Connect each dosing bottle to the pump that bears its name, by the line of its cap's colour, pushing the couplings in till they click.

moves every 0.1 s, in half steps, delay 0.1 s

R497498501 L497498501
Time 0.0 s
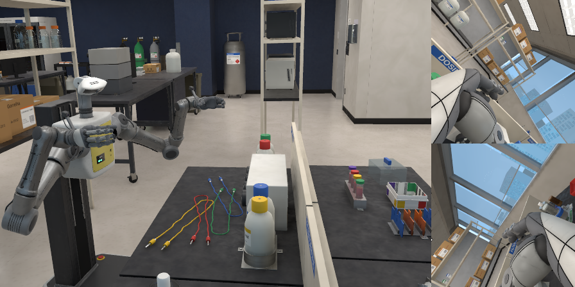C515 R403583607598485515515502401104t509490633i525612635m507613635r489613631e311664602 L488590777499494400400505501104t509510633i525388635m507387635r489387631e422672850

Ri499500500m500498500
Ri497500500m499479498r500489501
R498498504i494500500m498453484r499455493
Ri493500499m500442458r499437468
Rm501460454r500448443
Rm502484468r500477450
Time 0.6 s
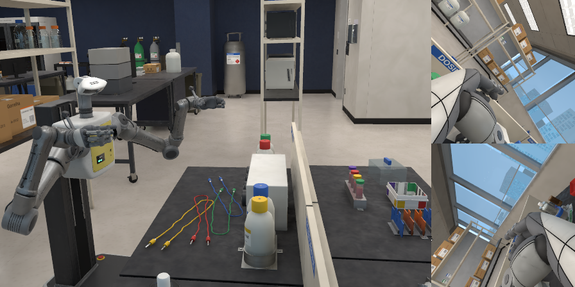C515 R403583607598485515515502401077t509490633i518612634m505555605r488555611e311664602 L488590777499494400400505501104t509510633i525388635m507387635r489387631e422672850

Rm501496488r501495478
Rm500499493r501500493
Rm500500495r501500497
hold
hold
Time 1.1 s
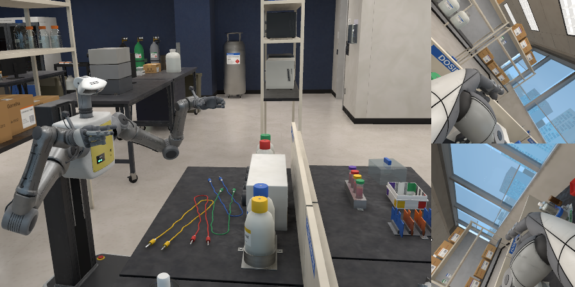C515 R403583607598485515515502401074t509490633i517612634m507547580r489543571e311664602 L488590777499494400400505501104t509510633i525388635m507387635r489387631e422672850

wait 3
L486498504
L471498507
L454498509
L444496510
L442496509
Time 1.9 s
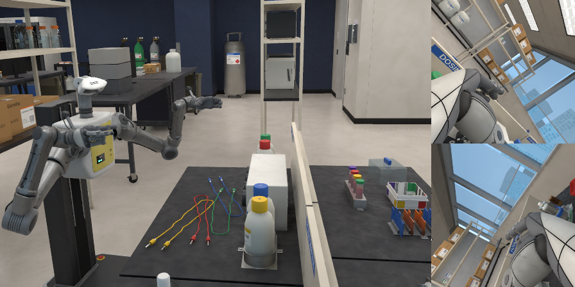C515 R403583607598485515515502401074t509490633i517612634m507547580r489543571e311664602 L481590778499494400400505501104t509510633i525388635m507387635r489387631e419674853

L450498507
L470498504
L489498503
hold
hold
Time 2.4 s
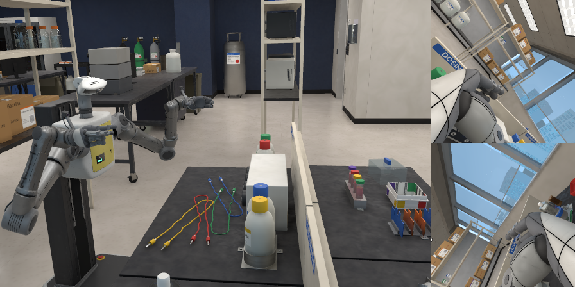C515 R402583607598485515515502401074t509490633i517612634m507547580r489543571e311664602 L473590779499494400400504501104t509510633i525388635m507387635r489387631e416675855

hold
hold
L496498503
L496496503
L496496503
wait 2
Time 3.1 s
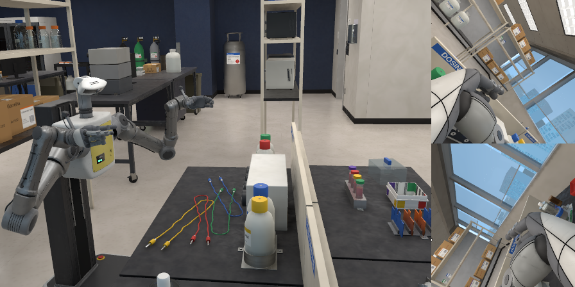C515 R403583607598485515515502401074t509490633i517612634m507547580r489543571e311664602 L473590779499494400400505501104t509510633i525388635m507387635r489387631e416674855

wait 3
R497494501 L497496501
R497486501e502490501 L497488501e502492496
R499476502e502480501 L498476504e500480496
R499468502e499470502 L498466504e499470497
R496460503e500460500 L497460501e500462500
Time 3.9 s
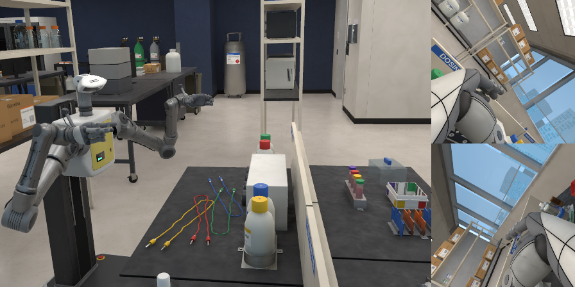C515 R403578607598485515515502401074t509490633i517612634m507547580r489543571e311659602 L473585780499494400400505501104t509510633i525388635m507387635r489387631e416670855

R496450503e502452496 L497452501e504454500
R497444501e504446493 L497446501e506450501
R499448502e503448495 L499448502e506450501
R499454502e501454498 L499454502e503456499
R497456501e500458500 L498456504e501458498
